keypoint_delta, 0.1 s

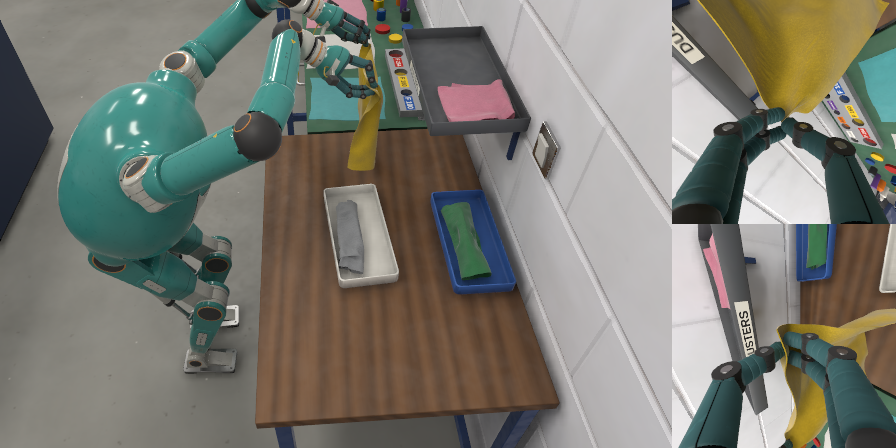R 79 722 1118, 82 58 5, -57 82 -4, 0, tips 0 -6 143, 12 8 145, -12 7 145. L 68 719 1336, 82 58 4, -47 62 62, 0, tips 0 6 144, 12 -7 146, -12 -4 145. Base. Camera 1045, -1 74 68, 100 1 0

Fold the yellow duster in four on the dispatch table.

R500500500500500500500500500t500502499i500497499m500498499 L500500500t500497499i500504498m500502499 B500500500
